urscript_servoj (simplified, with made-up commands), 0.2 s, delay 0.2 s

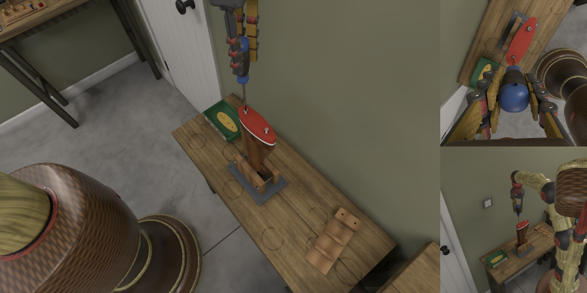R joints 28 13 15 81 0 70 47, 563 -286 499, 1 0 -100, -97 -25 -1, 30. Torso joints 264. Base. Camera 267 -521 813, 32 40 -86, 62 -78 -13
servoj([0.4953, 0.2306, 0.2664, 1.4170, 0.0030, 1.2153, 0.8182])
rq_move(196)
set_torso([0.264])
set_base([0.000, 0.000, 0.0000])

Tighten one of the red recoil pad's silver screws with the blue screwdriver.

servoj([0.4951, 0.2253, 0.2757, 1.4246, 0.0081, 1.2044, 1.7563])
rq_move(255)
set_base([0.000, 0.000, 0.0001])
